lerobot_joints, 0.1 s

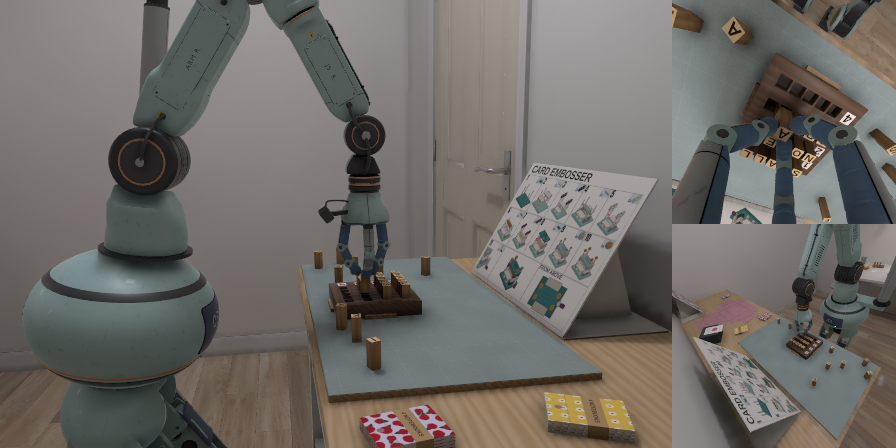R joints 4 17 128 1 28 -94, 356 -28 95, -1 0 -100, 1 100 0, 16, tips 0 -16 146, 14 8 146, -14 8 147. Torso joints 269. Base. Camera 189 -1007 364, 11 98 -18, 99 -12 -3
{"j1.pos": 4.2, "j2.pos": 17.0, "j3.pos": 127.5, "j4.pos": 1.0, "j5.pos": 27.7, "j6.pos": -94.3, "grip.pos": 11, "thumb_x.pos": 0.0, "thumb_y.pos": -15.6, "thumb_z.pos": 145.9, "index_x.pos": 13.7, "index_y.pos": 7.8, "index_z.pos": 146.4, "middle_x.pos": -13.9, "middle_y.pos": 8.2, "middle_z.pos": 147.2, "t1.pos": 269.1, "forward.pos": 0.0, "left.pos": 0.0, "turn_left.pos": 0.0}

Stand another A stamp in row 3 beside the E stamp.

{"j1.pos": 4.1, "j2.pos": 17.7, "j3.pos": 127.7, "j4.pos": 0.9, "j5.pos": 26.8, "j6.pos": -94.1, "grip.pos": 1, "thumb_x.pos": 0.0, "thumb_y.pos": -12.9, "thumb_z.pos": 144.9, "index_x.pos": 7.7, "index_y.pos": 5.4, "index_z.pos": 143.6, "middle_x.pos": -7.1, "middle_y.pos": 5.6, "middle_z.pos": 144.5, "t1.pos": 269.2, "forward.pos": -0.1, "left.pos": 0.2, "turn_left.pos": 0.0}
